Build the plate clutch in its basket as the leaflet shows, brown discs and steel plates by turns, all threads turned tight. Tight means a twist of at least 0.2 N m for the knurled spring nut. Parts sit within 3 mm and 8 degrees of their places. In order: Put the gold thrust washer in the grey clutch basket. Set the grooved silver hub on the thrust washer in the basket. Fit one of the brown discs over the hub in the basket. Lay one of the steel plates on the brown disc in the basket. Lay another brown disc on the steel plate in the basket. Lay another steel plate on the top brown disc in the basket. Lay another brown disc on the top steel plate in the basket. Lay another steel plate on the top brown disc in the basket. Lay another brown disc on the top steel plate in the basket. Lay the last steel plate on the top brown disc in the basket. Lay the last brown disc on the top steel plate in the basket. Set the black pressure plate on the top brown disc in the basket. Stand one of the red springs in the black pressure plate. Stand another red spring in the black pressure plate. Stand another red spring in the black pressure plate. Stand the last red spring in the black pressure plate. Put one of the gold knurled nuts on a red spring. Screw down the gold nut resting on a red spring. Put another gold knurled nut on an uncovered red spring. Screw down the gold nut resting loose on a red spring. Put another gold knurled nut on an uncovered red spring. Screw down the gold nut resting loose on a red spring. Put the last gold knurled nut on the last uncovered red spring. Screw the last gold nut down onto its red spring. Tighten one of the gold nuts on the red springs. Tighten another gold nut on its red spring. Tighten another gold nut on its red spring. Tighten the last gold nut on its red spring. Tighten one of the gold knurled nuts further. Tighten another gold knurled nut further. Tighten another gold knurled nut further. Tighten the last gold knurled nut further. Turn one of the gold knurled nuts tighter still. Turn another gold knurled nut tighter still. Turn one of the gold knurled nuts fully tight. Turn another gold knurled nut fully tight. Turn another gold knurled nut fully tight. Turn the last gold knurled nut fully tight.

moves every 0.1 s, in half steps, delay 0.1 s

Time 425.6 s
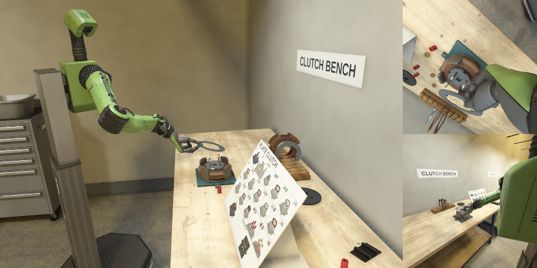C519 R490623572599505511495600497000t515541624i522554625m507554625r489543556e416570510

R510512480502508499500
R507510486503504501500
R501506493
R501502497
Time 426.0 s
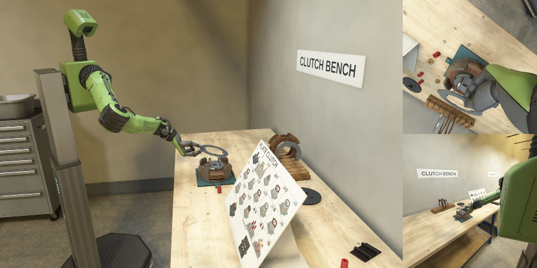C519 R493626566600506505494600499000t515541624i522554625m507554625r489543556e416569510

R501498502499500498500
hold
Rt503530485
hold
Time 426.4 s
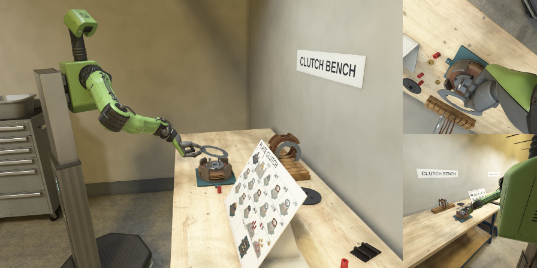C519 R493627566600506505494600499000t515541624i522554625m507554625r489543556e416569510

hold
R503520496500500500500
R506540493501500502500
R505550496
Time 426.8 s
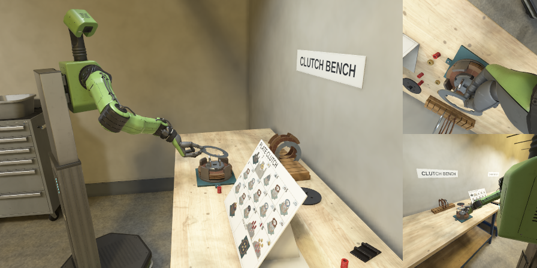C519 R493628565600506505494600499000t515541624i522554625m507554625r489543556e415571510

R503546501501498502500
R500540504501498502500
R500532504
R501524502500500500500
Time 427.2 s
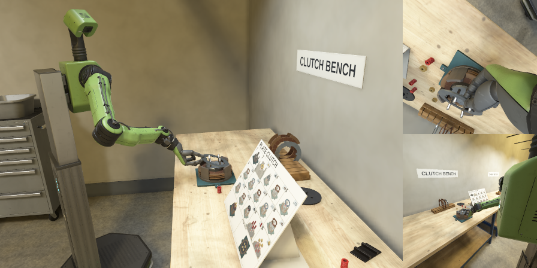C519 R494638565599509505492600499000t515541624i522554625m507554625r489543556e406585513

R500520500500500500500
R498516501500500500500
R496516502
R500512500500500500500
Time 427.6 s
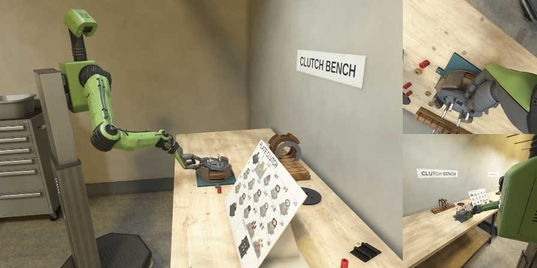C519 R493643565599510506490600499000t515541624i522553625m507553624r489543556e403590515

R504508498
hold
Rm499490494
R502500499500500500500
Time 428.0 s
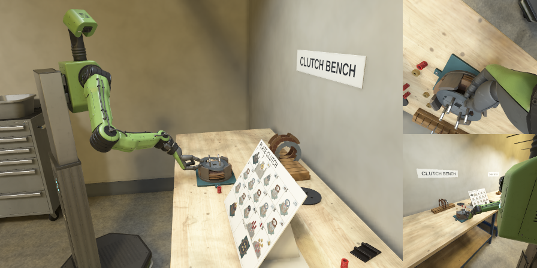C519 R493644565599510506490599500000t515541624i522553625m507552624r489543556e402591516

hold
hold
hold
R500500500
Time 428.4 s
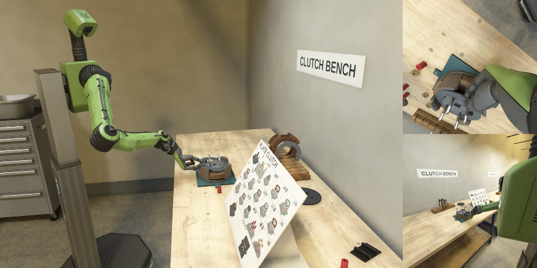C519 R492644566599510506490599500000t515541624i522553625m508552625r489543556e402591515

hold
hold
Rt502531484i498486494m497489493
Rt502530485i498487494
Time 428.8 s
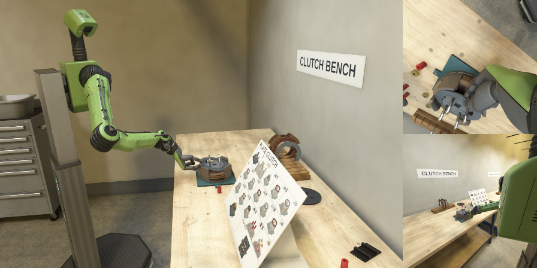C519 R492644566599511506489599500000t515541624i522553625m508552625r489543556e402591515

R504500498t501515494i499494497m499495497
R508502498t501500500i499500500m502500500
Rt500498500i499501500m502502500
R510500498t500498500i500503500m502504500
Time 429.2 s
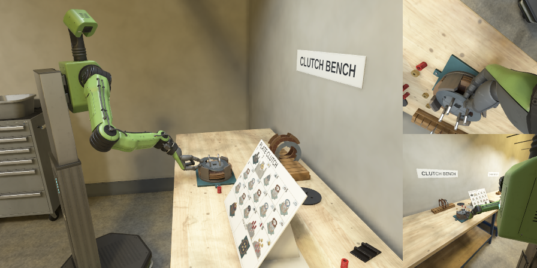C519 R492644565599510506490599500000t516538625i523554625m507552625r489543556e402590515

R509500496t500498499i500504500m501506500
Rt500496499i500506500m501511501r500499503
R497500495t500496499i500504500m501512502r500499505
R484500494499502503500i501502500m501514504r500499505
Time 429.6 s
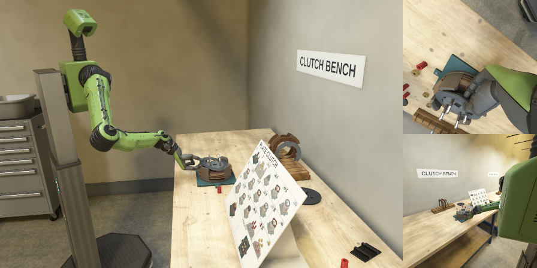C519 R492644565599510506490599500007t515534624i522559625m507552622r489542557e402590515

R475498494498502505500t500499500m500513504r501499505
R471498494498502505500t500501500m499512503r501499505
R479496497500500504500m499505502r500499504
R488498499m499496500
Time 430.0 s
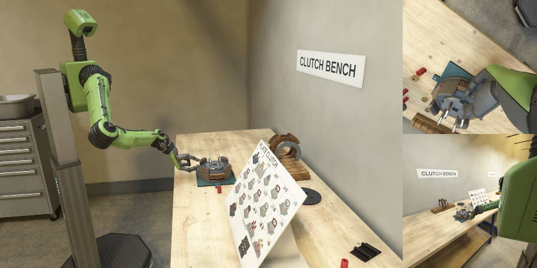C519 R487644564599514505486599499016t515533624i524560625m507567626r490541564e402586512

Rm500494499
Rm500495499
hold
R500494500504502500500
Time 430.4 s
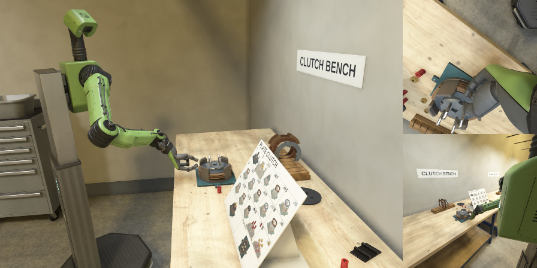C519 R486643564599515505485599500013t515533624i524560625m506562626r490541566e403584512

R502484499513506500500
R501474502522508500500
R502470508529510504500
R501470517536510510500
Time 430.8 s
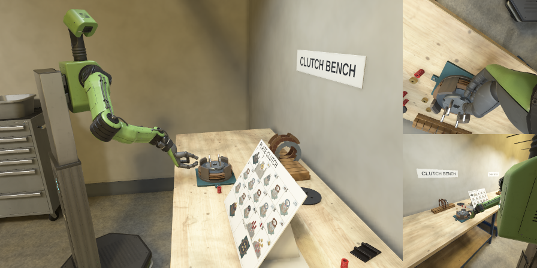C519 R486640564599514503485598512013t515533624i524560625m506561626r490541566e407578509

R505476524539512512500
R508480531541512516500
R514484535541514521500
R522486538542514524500
